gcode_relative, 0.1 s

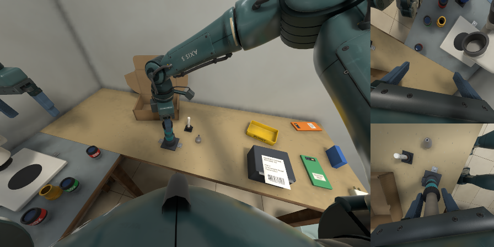R 448 49 133, -1 0 -100, -98 -19 1, 46. L 408 431 243, 0 0 -100, 0 100 0, 110. Base. Head -3 46. Camera 110 -4 479, 70 -3 -72, -5 -100 0

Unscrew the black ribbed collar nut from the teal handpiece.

T1 G91 G1 X0.0 Y0.1 Z0.0 A-0.2 B0.0 C11.1 S5.6
M100 (base) 0.4 0.1 0.0
